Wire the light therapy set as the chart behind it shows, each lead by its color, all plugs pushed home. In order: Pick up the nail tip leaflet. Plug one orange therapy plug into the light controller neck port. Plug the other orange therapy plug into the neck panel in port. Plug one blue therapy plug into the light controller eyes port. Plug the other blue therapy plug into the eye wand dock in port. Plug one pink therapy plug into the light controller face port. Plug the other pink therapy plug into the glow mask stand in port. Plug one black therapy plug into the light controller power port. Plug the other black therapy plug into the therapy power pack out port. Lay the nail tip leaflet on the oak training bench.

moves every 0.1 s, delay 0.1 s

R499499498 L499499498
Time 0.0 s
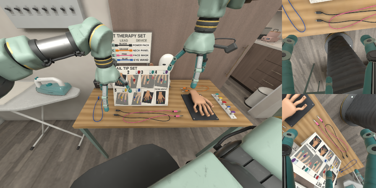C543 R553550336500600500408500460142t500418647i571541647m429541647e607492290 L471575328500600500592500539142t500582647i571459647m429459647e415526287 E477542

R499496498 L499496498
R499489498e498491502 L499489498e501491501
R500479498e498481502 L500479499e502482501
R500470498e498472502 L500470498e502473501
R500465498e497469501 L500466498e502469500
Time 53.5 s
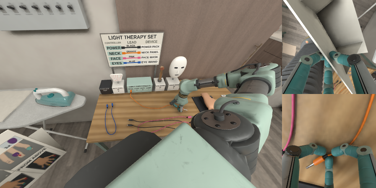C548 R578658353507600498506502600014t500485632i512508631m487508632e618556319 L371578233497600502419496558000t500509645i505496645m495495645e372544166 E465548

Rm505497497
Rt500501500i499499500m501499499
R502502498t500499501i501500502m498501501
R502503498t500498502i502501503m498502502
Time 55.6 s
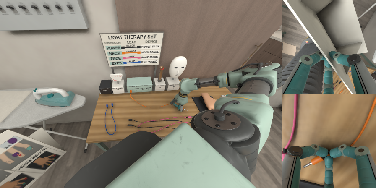C548 R577655352506600498504502600005t500489631i508506630m491505631e618555318 L370578233497600502419496558000t500509645i505496645m495495645e372544166 E465548

R475471500500482501500i500499500
R467476500500479501500t500501500m502499499
R460485501500477501500i499500500
R455491502500476501500
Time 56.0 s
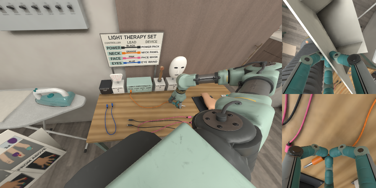C548 R568646353506600499483502599005t500489631i508505630m491506632e618554319 L370578233497600502419496558000t500509645i505496645m495495645e372544166 E465548

R453496502500477502500
R452497501500477502500i499499500
R453498501500477502500e471512527
R452497501500476502500
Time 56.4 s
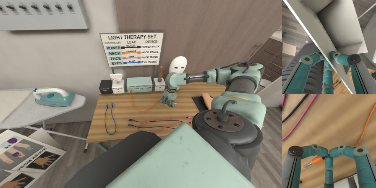C548 R552645353504600501457501590004t500489631i508505631m491506632e611559326 L370578233497600502419496558000t500509645i505496645m495495645e372544166 E465548

R452497502500476502500m503498499
R452497501500476501500
R452498501500476501500
R452498501499476501500m503498498
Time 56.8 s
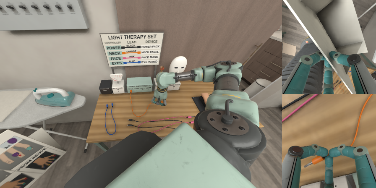C548 R536644354502600501433501574004t500489631i508504631m491505632e601562335 L371578233497600502419496558000t500509645i505496645m495495645e372544166 E465548

R452498502499476502500t500502500
R453497502499477502500
R453497502500477502500
R453497501499477501500t500502499
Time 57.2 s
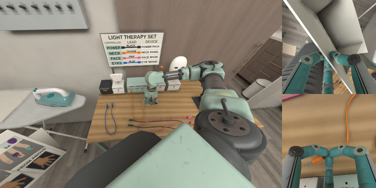C548 R519644355500600500415500553004t500489632i508504631m491506632e588566342 L371578233497600502419496558000t500509645i505496645m495495645e373544165 E465548

R452498501499476501500i498499499
R452498501499476501500
R452498501499476501500
R452497502499477501500
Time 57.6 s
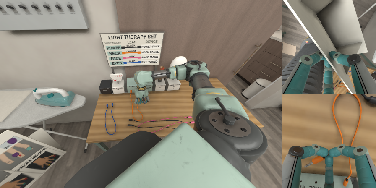C548 R503644356499600499404500527004t500490632i508504631m491506632e574569348 L371578233497600502419496558000t500509645i505496645m495495645e373544165 E465548

R453497502499476501500
R453497502499476502500
R453497501499476501500
R452497502499477501500
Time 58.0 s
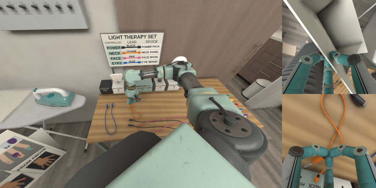C548 R486643356499600497400499499004t500490632i508504631m491506632e558571351 L371578233497600502419496558000t500509645i505496645m495495645e373544165 E465548

R452497502499477501500
R454498503499477501500
R459501505499477501500
R466505510500479501500
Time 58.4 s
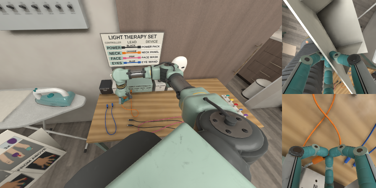C548 R470643357499600495404498472004t500490632i508504631m491506632e542573351 L371578233497600502419496558000t500509645i505496645m495495645e373544165 E465548

R478512517500481500500
R488516522500484500500
R496516523500488500500t500502499m504497498
R499513521500492501500t500503499m505497497
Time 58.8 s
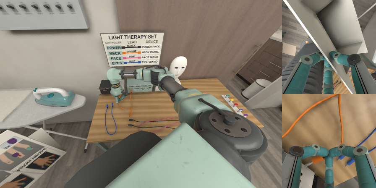C548 R462647363501600494413498451004t500490632i508504631m491506632e530576349 L371578233497600502419496558000t500509645i505496645m495495645e373544165 E465548

R500507515t500502499m503497498
R501503510m503497498
R501500504
hold
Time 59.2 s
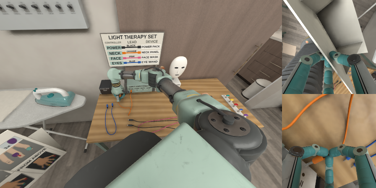C548 R461650368501600494415497447004t500490632i508504631m491506633e526579347 L371578233497600502419496558000t500509645i505496645m495495645e373544165 E465548

Rm504497497
hold
R502499500500500500500
hold
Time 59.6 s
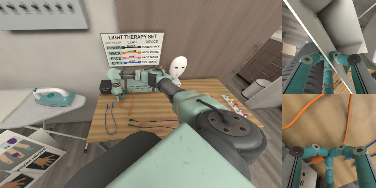C548 R461650369500600494415497447004t500490632i508504631m491506633e526579347 L371578233497600502419496558000t500509645i505496645m495495645e373544165 E465548

hold
R498496500502500500500
R495493501503501500500
R493491502505501501500
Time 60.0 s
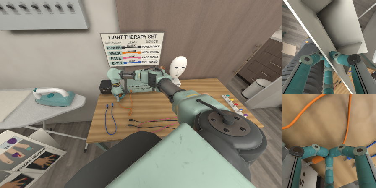C548 R461650369501600495415498447004t500490632i508504631m491506633e526579347 L371578233497600502419496558000t500509645i505496645m495495645e373544165 E465548

R493491502505501501500
R496494503
R497498504
R499501505501500500500
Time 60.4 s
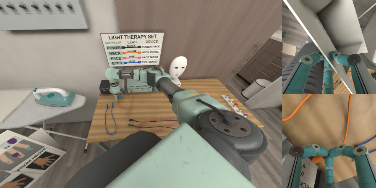C548 R458648370500600500415500448004t500490632i508504631m491506633e525577347 L371578233497600502419496558000t500509645i505496645m495495645e373544165 E465548

R499503505
R498503504
R498503504
R500500506501500500500
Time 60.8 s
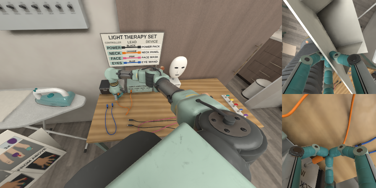C548 R457649372500600501415500448004t500490632i508504631m491506633e523578347 L371578233497600502419496558000t500509645i505496645m495495645e373544165 E465548

R502497508
R503495509503500501500
R502496509503500501500
R503497510504500501500t500502499i497499499
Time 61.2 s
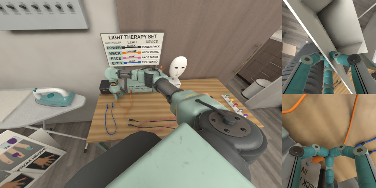C548 R457649374500600502415501447003t500490632i508504631m492506633e521578346 L371578233497600502419496558000t500509645i505496645m495495645e373544165 E465548

R502498511504500500500t500503499i496498498m504496497
R502498512505500500500t500503498i495497496m505495496
R501499511505501500500t500503499i496497497m504496497
R502498511t500503498i495496496m504495496
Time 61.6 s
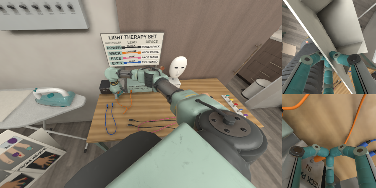C548 R456649377500600506415503447003t500491632i509506633m493507632e521578347 L371578233497600502419496558000t500509645i505496645m495495645e373544166 E465548

R502497513504501501500t500504498i494496495m505494495
R502497514i493495495
R502497514t500504498
R502497513501500500500
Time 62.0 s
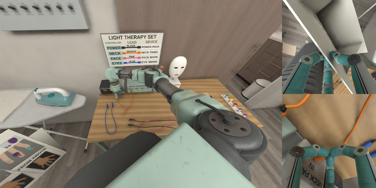C548 R456649380499599510415504448003t500491632i509506633m494507632e521578347 L371578234497600503419496558000t500509645i505496645m495495645e373544167 E465548

R502497510
R503496509
R503496510
hold
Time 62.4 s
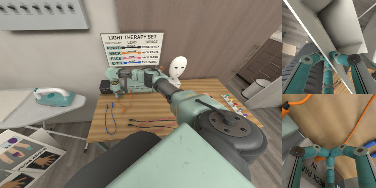C548 R456649381499599510415505448003t500492632i509506633m494507632e521578347 L371578233497600503419496558000t500509645i505496645m495495645e373544167 E465548

hold
hold
R502496511
R502496512
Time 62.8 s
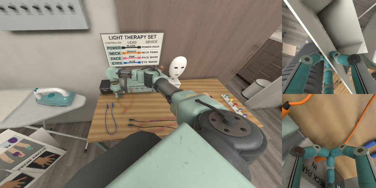C548 R456649382499599510415505448003t500492632i509506633m494507632e520578347 L371578234497600503419496558000t500509645i505496645m495495645e373544167 E465548

hold
hold
hold
R503495512
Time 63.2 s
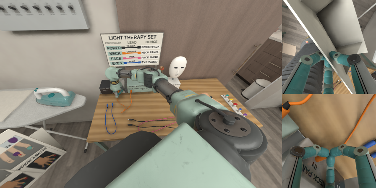C548 R456649382499600510415505448003t500492632i509506633m494508632e520578348 L371578234497600503419496558000t500509645i505496645m495495645e372544168 E465548

R503494512
R501494512
R500495512t500504497i492494494m506493495
R499497512
R500498512
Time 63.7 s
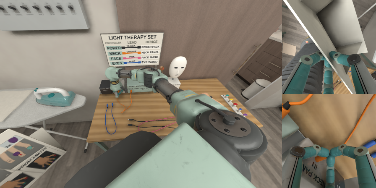C548 R456649382499600510415505448003t500492632i509506633m494508632e520578347 L371578234497600502419496558000t500509645i505496645m495495645e372544168 E465548

R502498512
R504498513
R504497513
R503495513
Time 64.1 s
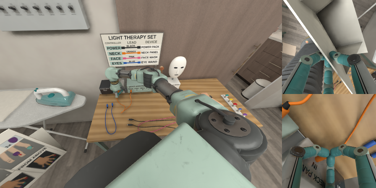C548 R456649382499599510415504448003t500492631i509506633m494508632e519578348 L371578234497600503419496558000t500509645i505496645m495495645e372544168 E465548

R502495513
hold
hold
hold
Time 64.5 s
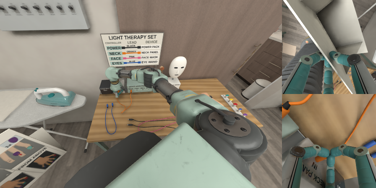C548 R456649382499600510415504448003t500492631i509507633m494508632e520578348 L371578234497600503419496558000t500509645i505496645m495495645e372544168 E465548

hold
R503495505
R503495498m506493495
R504496496t500500499i496496496m502495497
R503496496t500494500i502500498m495499499
